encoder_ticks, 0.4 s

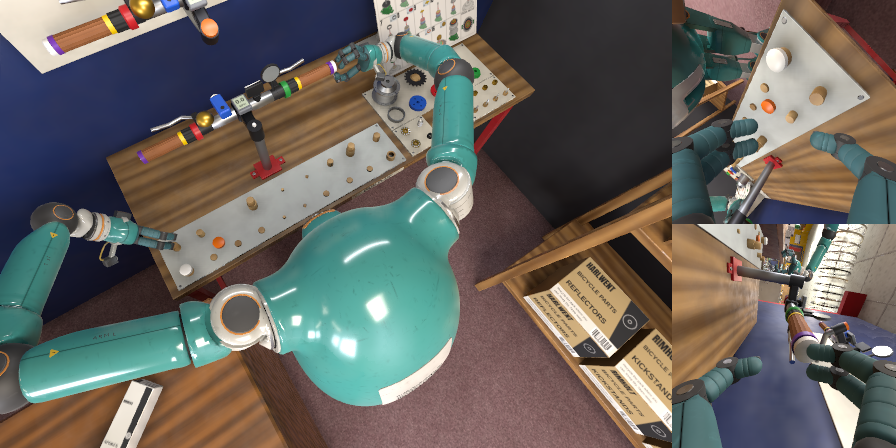R joints 89 68 -108 47 32 95 48, 573 -297 155, 8 100 3, -22 -1 98, 43, tips 0 -30 129, 12 30 131, -12 30 131. L joints 115 102 -110 107 -43 71 48, 381 332 101, -16 -52 -84, 76 48 -44, 51, tips 0 35 132, 12 -33 133, -12 -34 133. Torso joints 441. Base. Camera -67 134 932, 28 -21 -94, -54 -84 3
3063,2818,822,2584,2409,3130,2596,43,0,-30,129,12,30,131,-12,30,131,3352,3212,792,3261,1561,2856,2589,51,0,35,132,12,-33,133,-12,-34,133,441,0,0,2048

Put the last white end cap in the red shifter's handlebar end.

3063,2818,822,2584,2409,3129,2596,43,0,-30,130,12,30,131,-12,29,130,3360,3309,812,3521,1218,2811,2727,52,0,35,132,12,-33,132,-12,-33,133,441,0,0,2048
